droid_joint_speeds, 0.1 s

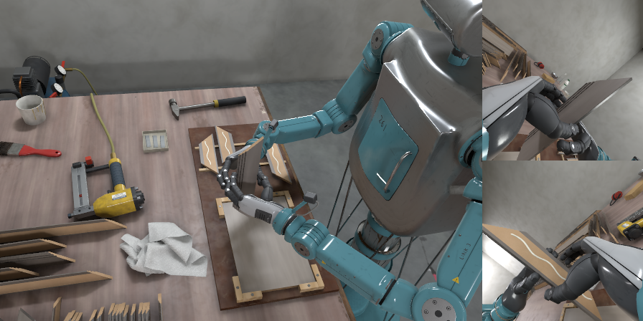R joints 11 11 -17 95 91 -35 14, 484 -12 1015, 1 100 0, 100 -1 0, 68, tips 15 5 125, 21 88 126, 4 88 125. L joints 34 36 -57 102 50 0 84, 483 1 1050, 2 -100 -1, -100 -2 0, 49, tips 15 -13 124, 21 -77 125, 4 -78 125. Torso joints 380. Base. Camera 684 663 1784, -19 -69 -70, -98 19 8

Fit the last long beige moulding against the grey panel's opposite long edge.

[-0.02, 0.29, 0.06, 0.02, 0.39, -0.03, -0.14, 0.29, 0.000, 0.000, 0.000, 0.000, 0.000, 0.000, 0.000, 0.000, 0.000, 0.09, 0.31, -0.13, 0.11, 0.07, 0.10, 0.07, 0.64, 0.000, 0.000, 0.000, 0.000, 0.000, 0.000, 0.000, 0.000, 0.000, 0.000, 0.000, 0.000, 0.00]
